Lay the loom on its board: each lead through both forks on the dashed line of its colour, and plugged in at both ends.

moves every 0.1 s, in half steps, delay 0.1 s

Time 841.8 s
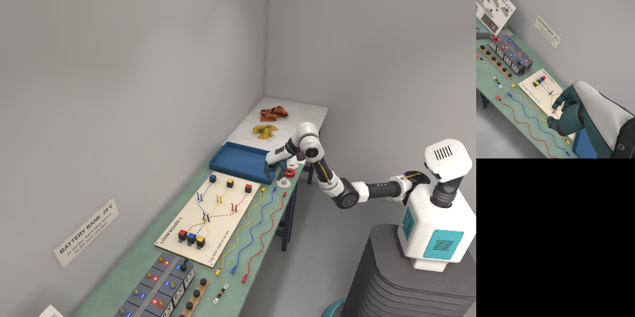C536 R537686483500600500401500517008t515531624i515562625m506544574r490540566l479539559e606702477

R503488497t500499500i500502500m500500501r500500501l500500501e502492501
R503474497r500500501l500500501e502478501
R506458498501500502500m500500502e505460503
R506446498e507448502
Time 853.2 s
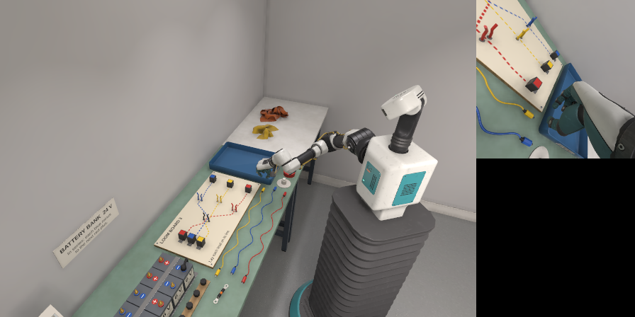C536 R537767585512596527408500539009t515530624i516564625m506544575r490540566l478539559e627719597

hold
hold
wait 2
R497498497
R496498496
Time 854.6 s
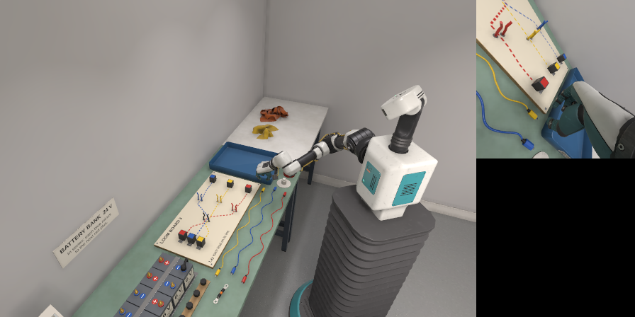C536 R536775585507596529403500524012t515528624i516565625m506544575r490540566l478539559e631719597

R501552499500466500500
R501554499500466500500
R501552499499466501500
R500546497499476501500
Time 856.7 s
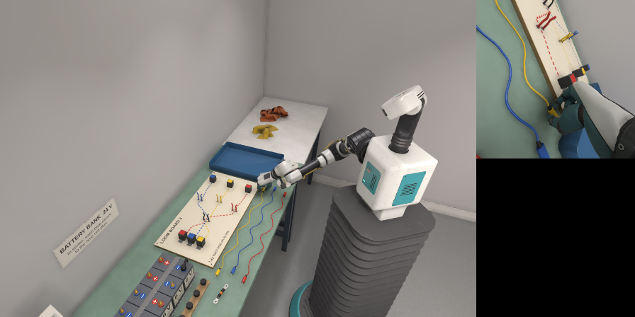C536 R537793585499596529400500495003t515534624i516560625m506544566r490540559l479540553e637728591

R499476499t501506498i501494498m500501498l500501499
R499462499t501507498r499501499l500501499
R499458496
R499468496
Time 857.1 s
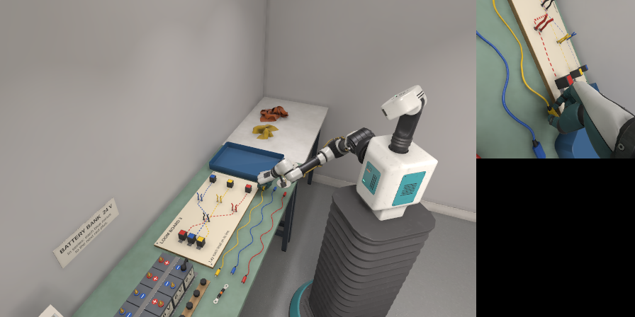C536 R537788585499596529400500496004t515534624i516560625m507545564r490542557l478542552e636721596

R499482496
hold
hold
hold
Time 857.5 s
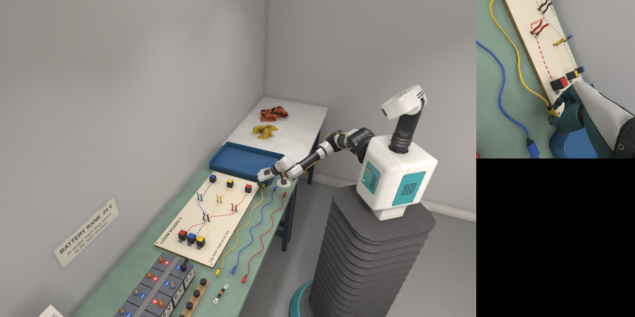C536 R536786585499596529400500496004t515534624i516560625m507545564r490542557l478542552e635718598

R488482490499508501500
R474466481496520501500
R457448469493530501500
R450440462493536501500
R445434453493538501500
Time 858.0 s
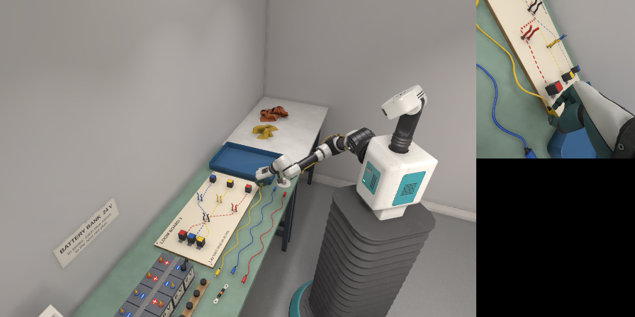C536 R531779581502597526400499510004t515534624i516560625m507545564r490542557l478542552e630728591

R441434446490538501500
R437440433490532501500t502508498i501493498r500501499
R434446422490526501500t502507499i501494499
R434456411491518503500t502508498i501493498
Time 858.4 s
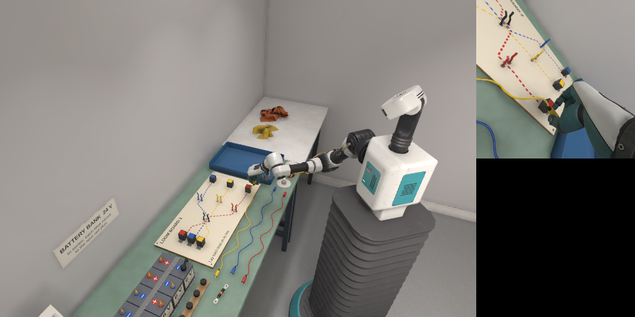C536 R518767568506598517406500534003t515534624i516560625m507545564r490542557l478542552e613744567

R435464405491512503500t502507498i501494498m500500499l500500499
R439474404491506503500
R439480401493502504500
R440484399491500505500m500500501l501500500
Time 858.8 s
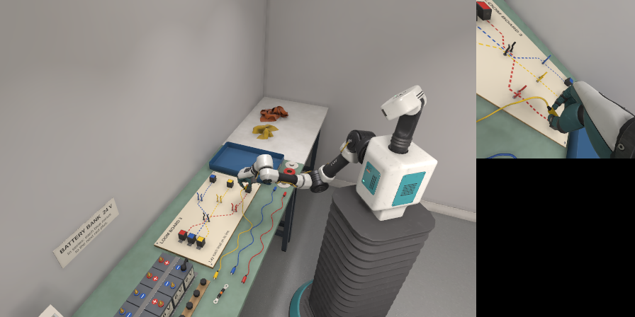C536 R506761550506599511408501540003t515535624i516560625m507545563r490543556l478542551e597748541

R439484401491500505500
R433486406491500505500
R425490412491500505500
R414498421491500505500
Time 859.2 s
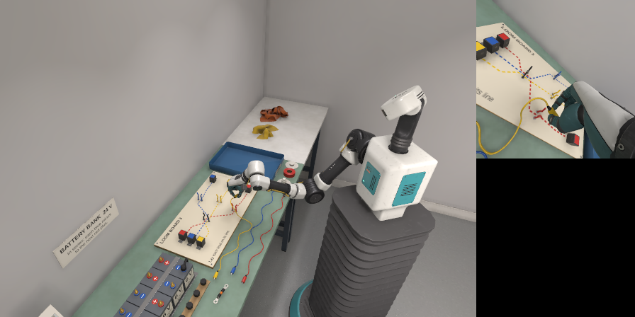C536 R492760531503600505408500539003t515535624i516560625m507545564r490543556l478542551e587743523

R408502430491500505500i501493498
R403508441491500505500t501509497i501491497
R401512454491500505500t501511497i501490497m500500499
R408516466493500507500t502512496i502488496
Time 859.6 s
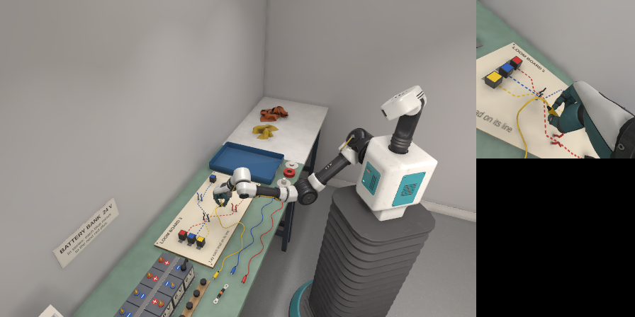C536 R476761520501600501408500539003t515535624i516560625m507545564r490543556l478542551e574730514

R416520478494500508500t502514495i502487496
R436526497498500513500t503515495i503485495
R456534520501500518500i502485495
R478538535505500520500t503515495
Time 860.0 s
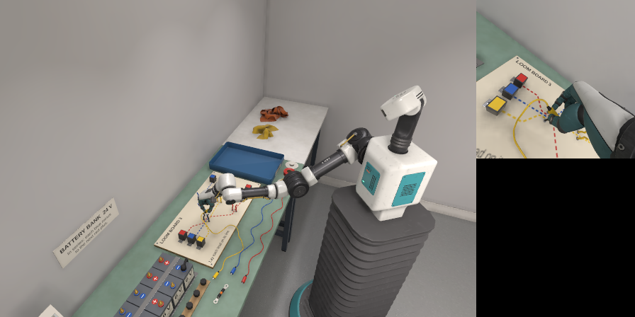C536 R459767517494600498408495539002t515535624i516560625m507545563r490543556l478542551e565719513

R493534539507500519500
R502522528505500514500t502513496i502488496r500501499
R504510516t502508498i501493498
Rt502506498i501495498
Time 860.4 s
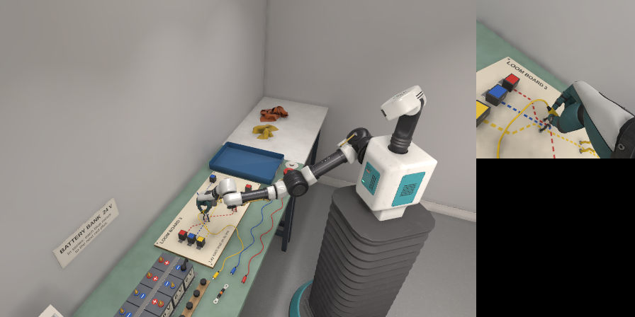C536 R457772523485599501409486538002t515535624i516560625m507545563r490543556l478542551e568723516

hold
Rm500500501r500500501
hold
hold
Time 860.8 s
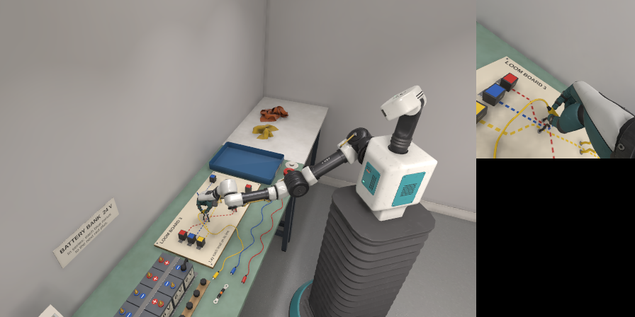C536 R457772523484599501409485539003t516535624i516560625m507545563r490543557l478542551e568723516

R504494502
R507494502
hold
hold
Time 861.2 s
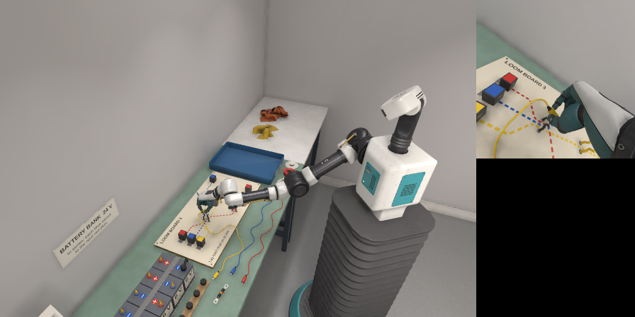C536 R458772523484599501409485539003t516535624i516560625m507545563r490543557l478542551e568724517

hold
R507498513496502493500
R513504529493502484500
R517510539492500483500
R519518534495500486500
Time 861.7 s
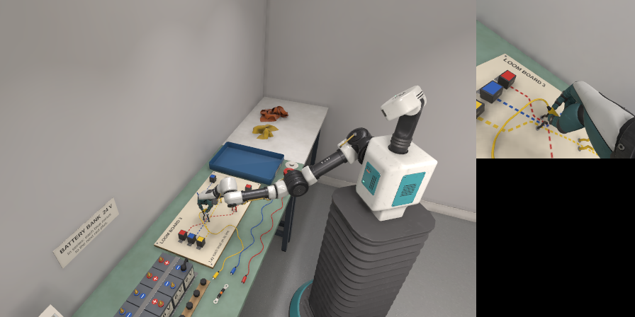C536 R459773527490600499409492540003t516535624i516560625m507545563r490543557l478542551e567723519

R516524523499500496500
R514528515503500506500
R513532507505500514500
R511530506507500516500
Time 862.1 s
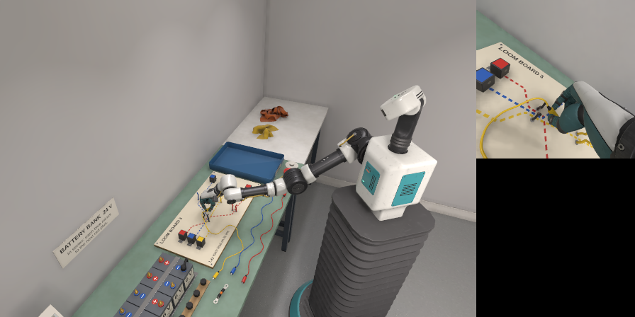C536 R462779531492600498408493539003t516535624i516560625m507545563r490543557l478542551e569726522

R512528513505500511500
R515522524504500507500
R517512539499500499500
R519498546496500490500
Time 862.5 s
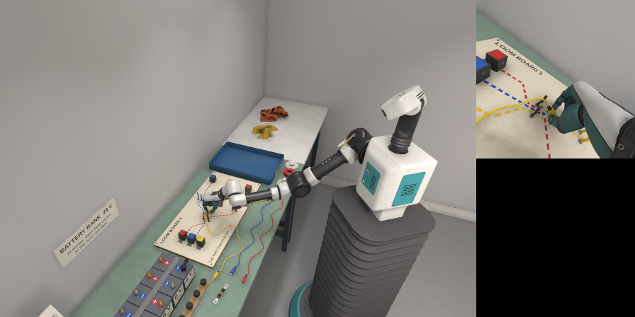C536 R464785536486599501409487539003t516535624i516560624m507545563r490543557l478542551e573731524

R520474553493500487500
R524460554495500486500
R525448559495500489500
R528450559496500490500
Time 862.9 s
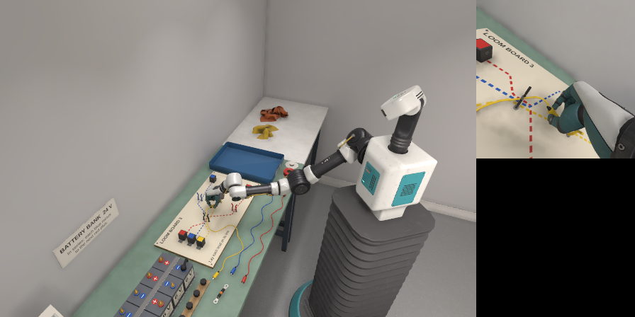C536 R467780545493600497408495540003t516535624i516560625m507545563r490543557l478542551e574732532

R528460562
R528474559499500496500
R527486557
R525496553
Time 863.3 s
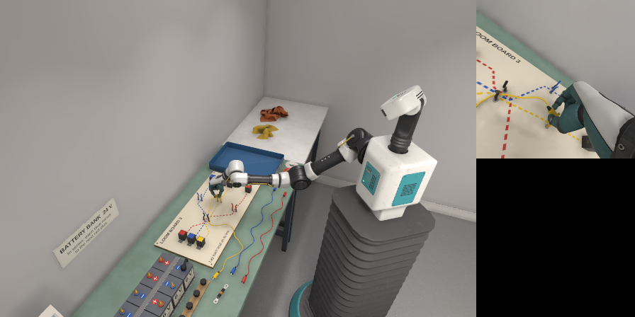C536 R473774558497600495408500540003t516535624i516560625m507545563r490543557l478542551e577733542

R522510543
R516522532
R512532519
R508536514
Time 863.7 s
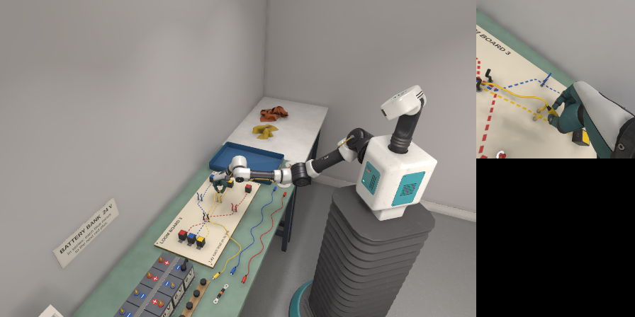C536 R476777565498600495408500540003t516535624i516560625m507545563r490543557l478542551e580734547

R509534516500500500500
R512530522501498499500
R516520529507496499500
R519510532516492496500
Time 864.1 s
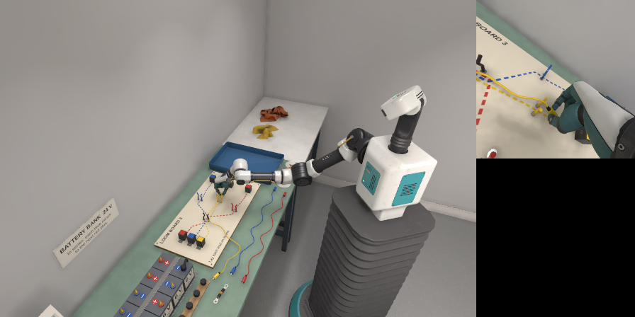C536 R478784569498600496408500539002t516535624i516560624m507545563r490543557l478542551e581735548

R518500530524486494500
R516492526530482491500t500507498
R516492526533480488500
R518492525531480490500
